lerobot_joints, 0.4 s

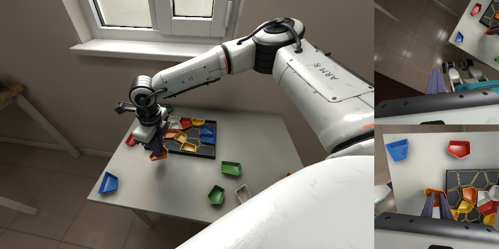R joints 101 23 -112 96 -82 71 27, 454 -83 66, 0 0 -100, 69 -73 0, 16. L joints -6 128 31 118 -47 90 -140, 326 297 321, 0 0 -100, 0 -100 0, 0. Torso joints 327. Base. Head -28 46. Camera 141 -38 517, 62 -33 -72, -47 -88 0
{"right_j1.pos": 100.6, "right_j2.pos": 23.0, "right_j3.pos": -112.1, "right_j4.pos": 96.4, "right_j5.pos": -81.8, "right_j6.pos": 71.2, "right_j7.pos": 26.8, "right_grip.pos": 13, "left_j1.pos": -6.0, "left_j2.pos": 127.5, "left_j3.pos": 31.4, "left_j4.pos": 117.7, "left_j5.pos": -46.7, "left_j6.pos": 90.0, "left_j7.pos": -139.5, "left_grip.pos": 0, "t1.pos": 326.9, "forward.pos": 0.0, "left.pos": 0.0, "turn_left.pos": 0.0, "pan.pos": -27.9, "tilt.pos": 45.9}

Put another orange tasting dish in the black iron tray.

{"right_j1.pos": 98.5, "right_j2.pos": 20.9, "right_j3.pos": -112.9, "right_j4.pos": 73.1, "right_j5.pos": -76.1, "right_j6.pos": 73.4, "right_j7.pos": 37.5, "right_grip.pos": 14, "left_j1.pos": -6.0, "left_j2.pos": 127.7, "left_j3.pos": 31.5, "left_j4.pos": 117.4, "left_j5.pos": -46.5, "left_j6.pos": 90.3, "left_j7.pos": -139.6, "left_grip.pos": 0, "t1.pos": 324.7, "forward.pos": 0.1, "left.pos": 0.0, "turn_left.pos": 0.0, "pan.pos": -27.8, "tilt.pos": 45.9}
